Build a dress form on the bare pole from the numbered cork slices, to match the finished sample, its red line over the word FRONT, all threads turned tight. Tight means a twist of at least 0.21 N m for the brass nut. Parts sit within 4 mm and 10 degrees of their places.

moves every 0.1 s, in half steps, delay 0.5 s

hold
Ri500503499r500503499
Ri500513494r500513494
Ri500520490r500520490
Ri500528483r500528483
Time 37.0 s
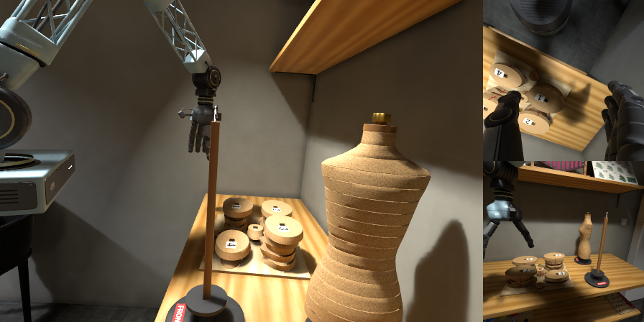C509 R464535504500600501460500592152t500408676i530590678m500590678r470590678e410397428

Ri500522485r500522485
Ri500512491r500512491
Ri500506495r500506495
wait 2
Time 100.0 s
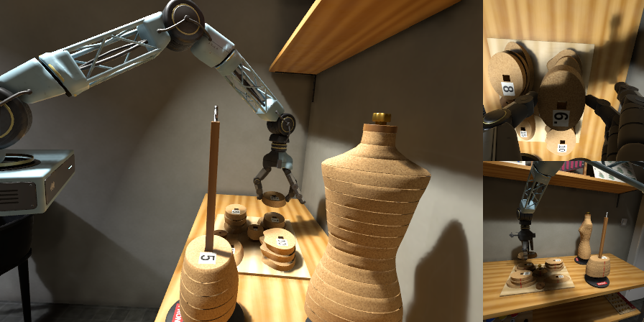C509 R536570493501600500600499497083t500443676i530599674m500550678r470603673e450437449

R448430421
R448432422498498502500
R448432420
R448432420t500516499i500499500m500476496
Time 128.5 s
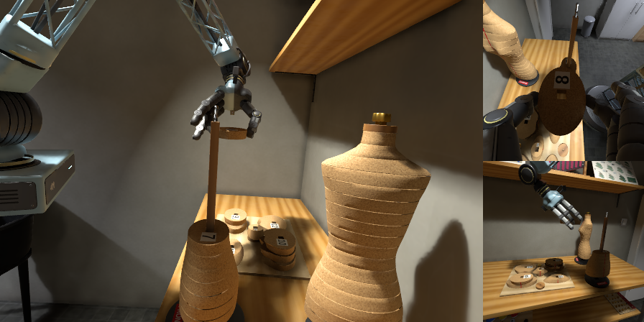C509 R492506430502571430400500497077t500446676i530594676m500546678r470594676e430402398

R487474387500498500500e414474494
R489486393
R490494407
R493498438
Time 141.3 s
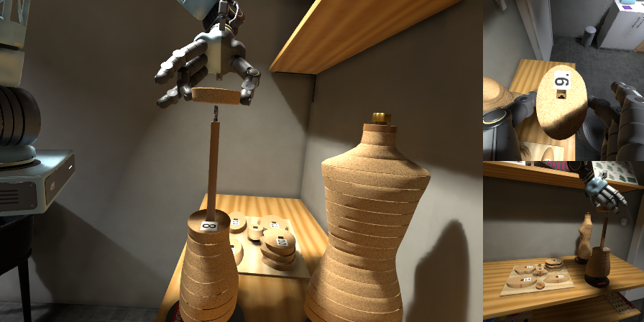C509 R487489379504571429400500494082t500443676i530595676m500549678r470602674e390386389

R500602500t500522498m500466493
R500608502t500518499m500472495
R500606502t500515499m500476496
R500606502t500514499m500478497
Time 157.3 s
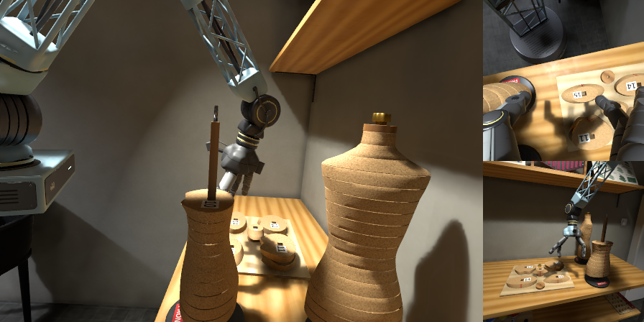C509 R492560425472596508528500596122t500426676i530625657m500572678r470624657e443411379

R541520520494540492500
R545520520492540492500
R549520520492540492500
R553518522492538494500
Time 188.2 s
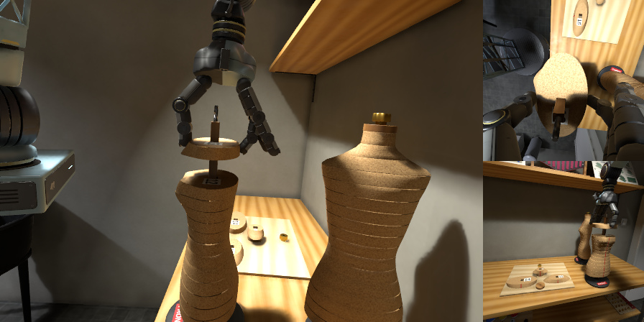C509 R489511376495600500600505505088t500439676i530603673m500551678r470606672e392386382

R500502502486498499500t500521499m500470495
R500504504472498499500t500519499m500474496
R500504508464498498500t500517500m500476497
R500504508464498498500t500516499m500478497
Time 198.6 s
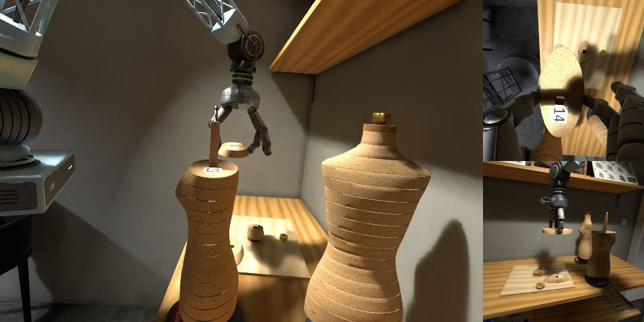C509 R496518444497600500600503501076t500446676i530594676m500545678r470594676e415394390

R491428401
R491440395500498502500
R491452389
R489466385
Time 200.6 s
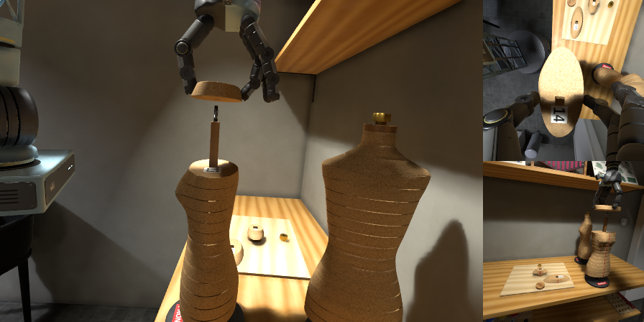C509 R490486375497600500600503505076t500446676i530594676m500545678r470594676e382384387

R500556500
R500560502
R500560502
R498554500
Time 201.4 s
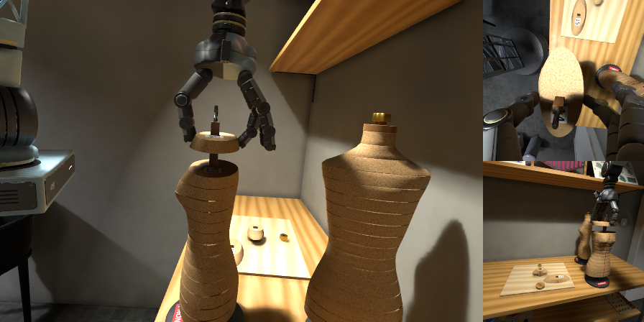C509 R490508375496600500600504505076t500445676i530594676m500545678r470594676e390386381

hold
R500502500t500499500m500500499
Rt500496501i500504498m500503500r500504498
Rt500495501m500504500
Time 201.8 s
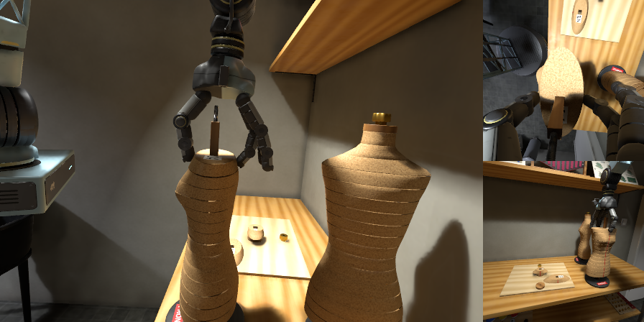C509 R490517375497600500600503505078t500444676i530594676m500546678r470594676e394387379

Rt500495500m500504500
Rt500495500i500511494m500504500r500511495
R500486500t500495499i500518490m500506500r500514492
R500464500t500495499i500519489m500508500r500519488
R500432500t500493499i500518487m500501500r500519486
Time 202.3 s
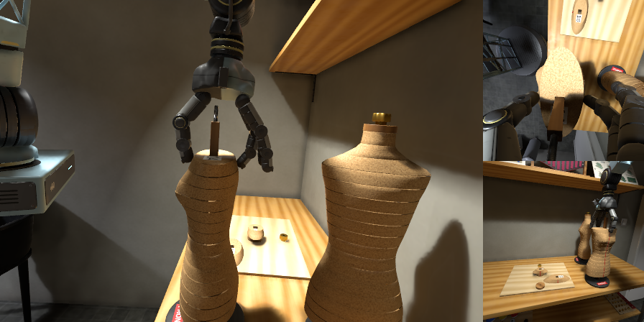C509 R490517375497600500600503505083t500442676i530595676m500548678r470595676e394387379

R500406500t500499500m500498500r500514490
R502396510t500504500
R505402526t500509500
R508448548500502502500t500508500
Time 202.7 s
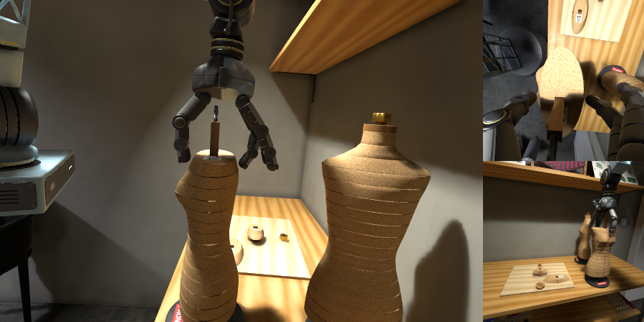C509 R490516375497600500600503505094t500436677i530607670m500554678r470606670e394387379

R511514571t500506500
R510568583500502500500t500504500
R512588585502502498500t500503500
R508588582502504498500t500503500e551510484
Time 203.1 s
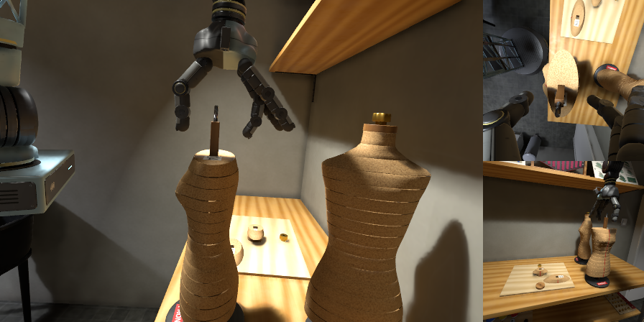C509 R490500376497600499600503505099t500432676i530621660m500555678r470625657e386385384

R508590580500504498500i500503498m500494500r500499501e557514485
R510592579t500500499i500503497m500499500r500499500e561516489
R508594578502502496500t500499500m500499500e566520495
R509594576502502496500t500501500m500502500r500501499e570522497
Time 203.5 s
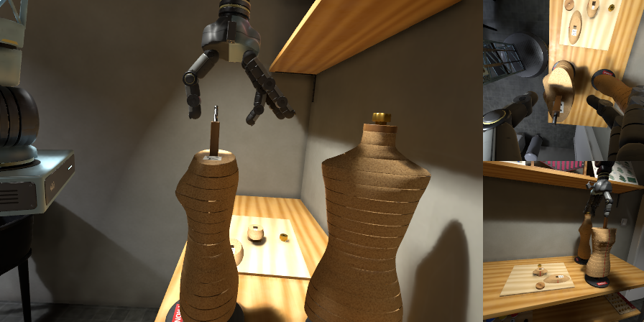C509 R492499388497600499600503504091t500440676i530621660m500555678r470625657e388386385

R509596572500502496500m500502500r500503497e576528501
R509598570500502496500r500503497
R507600566r500505496
R505602562502502496500
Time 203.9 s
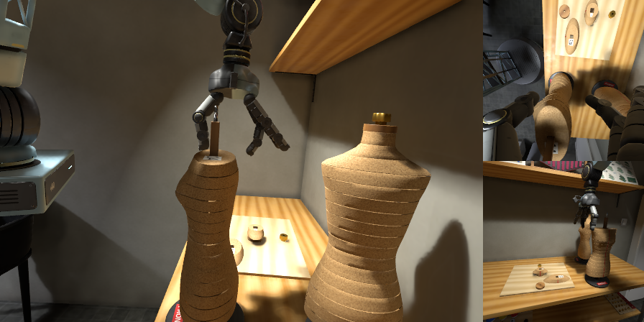C509 R494517404497600499600503501086t500442676i530623659m500552678r470624658e400388383

R505604560r500505496
R505606560500502496500r500504497
R507606556500502496500r500502498
R507606556500502496500
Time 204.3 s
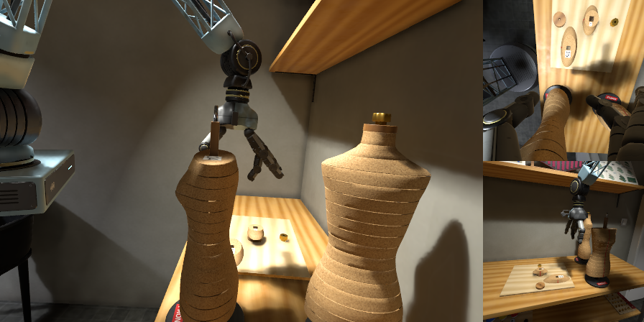C509 R496536419499600499600501499087t500443676i530624657m500554678r470620661e416394383

R506604554500502496500e572556555
R504596548r500502498e564554555
R504582536e550548548
R503556520e530534535
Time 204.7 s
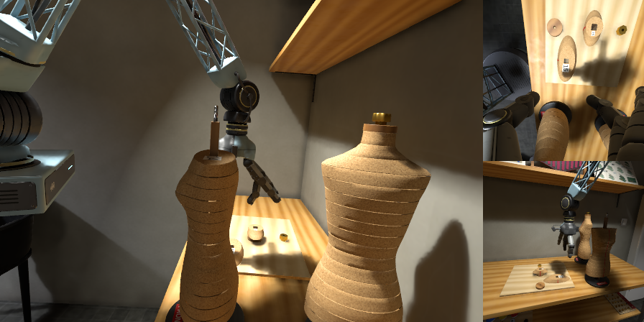C509 R497557432500600500600500498087t500443676i530624657m500554678r470624657e433403389

R502528508e513516517
Re502500506
hold
hold
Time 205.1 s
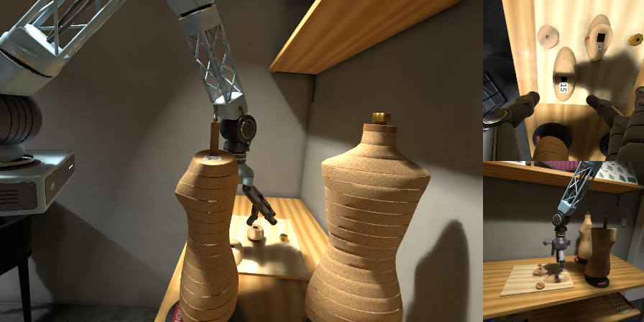C509 R499578443501600500600499497087t500443676i530624657m500554678r470623659e448415400

R502536494
R504570492t500501500m500498500r500502498
R504580494t500505500m500495500
R502558498500500498500t500506500m500494500
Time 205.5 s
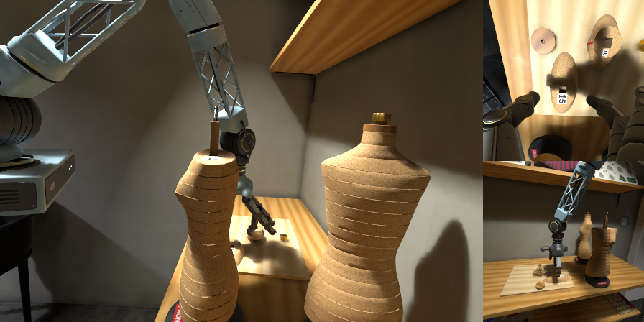C509 R499586446502600500600498497087t500443676i530624657m500554678r470623659e452420405

R498532498t500509500m500492500
R500518500t500510500m500490500
Rt500506500m500499500
Rt500505499i500498502m500492499r500501499
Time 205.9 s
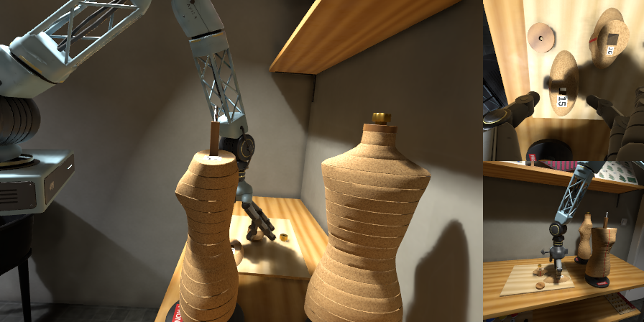C509 R500592445502600500600498497087t500443676i530624657m500554678r470623659e456424407

Rt500512498i500493506m500481496r500498501
Rt500519497i500493506m500470493r500495504
Rt500520496i500492506m500471492r500493506
Rt500522495i500492506m500470492r500494504
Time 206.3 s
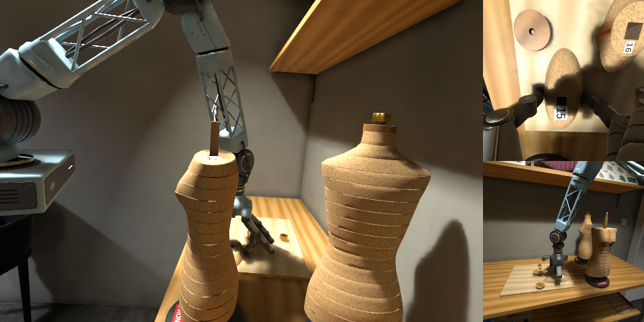C509 R500601445502600500600497497070t500451676i530624657m500545678r470622659e460429411

Ri500492506r500495503
Rt500521496i500492505r500496503
Ri500492505r500493505
Ri500492505m500471493r500494504
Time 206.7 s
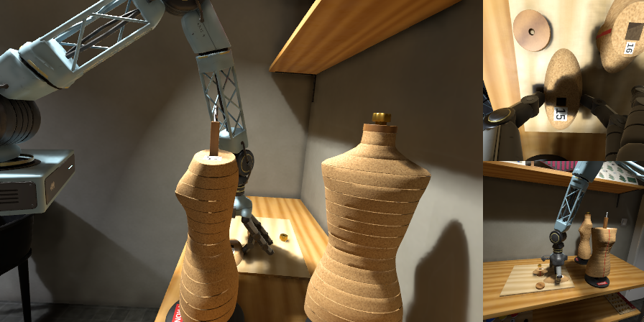C509 R500601445503600500600497497063t500454676i530619661m500541678r470617664e460429411

Rt500520496i500492505r500499500
Ri500492504
R500498500
R500494500
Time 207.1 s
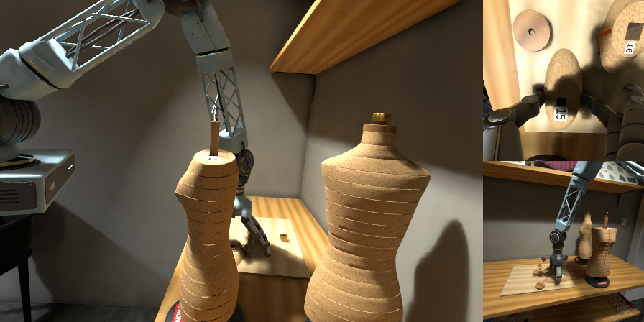C509 R500601445503600500600497497062t500455675i530610668m500541678r470610669e460429411

R500492500i500497501m500472493e499496486
R500492500e499498488
Re500498494
R500498500
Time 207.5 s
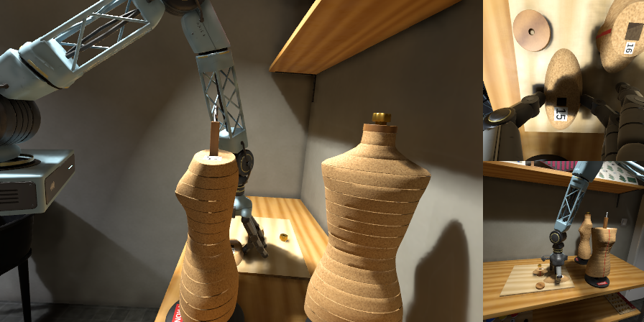C509 R500601445503600500600497497062t500455675i530600674m500541678r470602674e460429411

hold
hold
R500476500t500522496m500467491
R500448500t500527494m500461488
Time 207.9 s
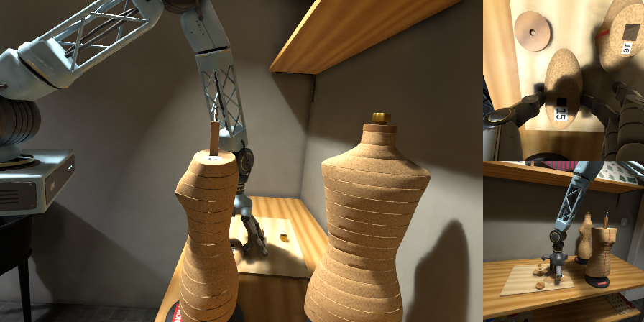C509 R500600445503600500600497497062t500455675i530596676m500541678r470602674e460429409

R500416496m500460487r500506496
R498400490
R499388484
R497386476500498502500
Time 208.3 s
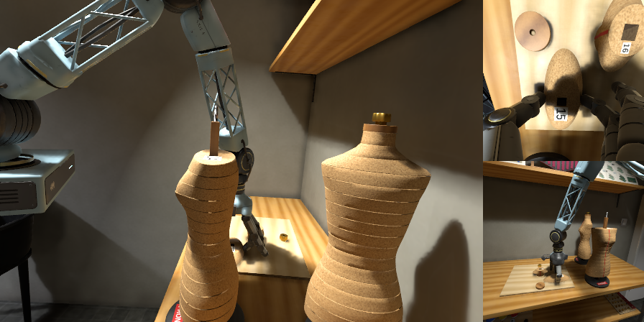C509 R500600445503600500600497497062t500455675i530595676m500541678r470602674e460428409

R497386472e429440443
R495386470500496502500m500461488e426444445
R495386468
R495386468
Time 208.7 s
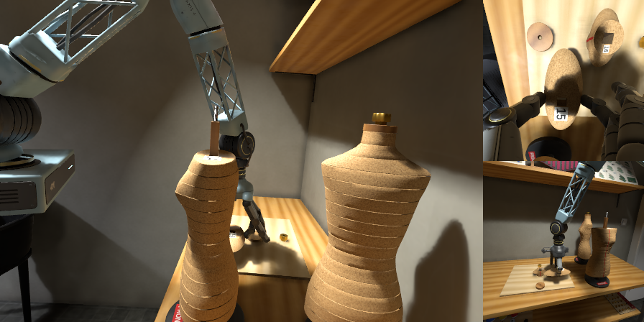C509 R500585444503600500600497497061t500456675i530595676m500541678r470602674e452419404

R497386470500498502500
R497386470
R495386468500498502500
R495386468500498502500
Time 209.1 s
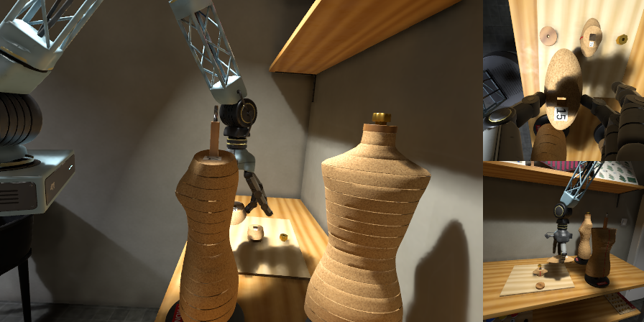C509 R499562439503600500600497498061t500456675i530595676m500541678r470603674e437406393

R497386470
R497386470500498502500
R497386468500496502500
R496386464
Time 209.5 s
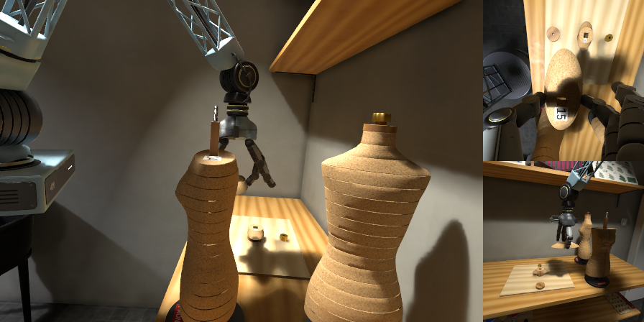C509 R498539432503600500600497500061t500456675i530595676m500541678r470603674e420396388

R496390456
R495400442500498502500
R489416423
R486434405
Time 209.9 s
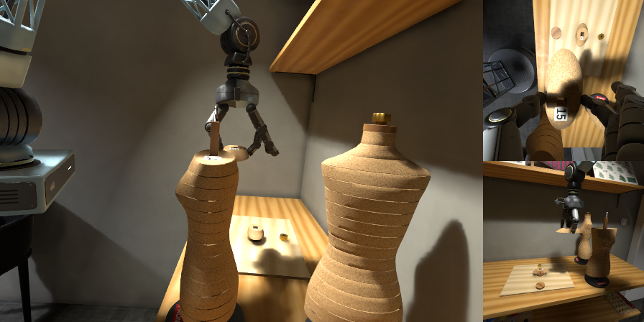C509 R497516426503600500600497501061t500456675i530595676m500541678r470603673e403389388

R483456393
R483476387500498500500
R483492385
R483498387
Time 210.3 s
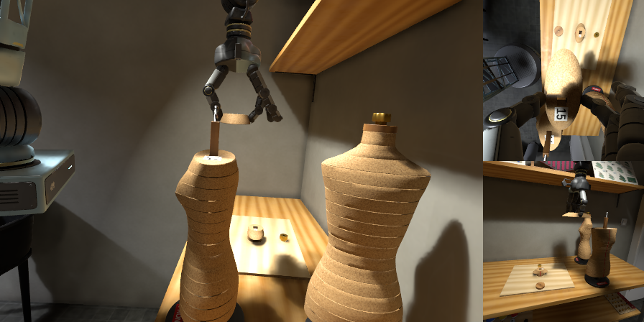C509 R495494417503600500600497503061t500456675i530595676m500541678r470603674e389386389

R484502403498500502500
R488502423
R494500458
hold
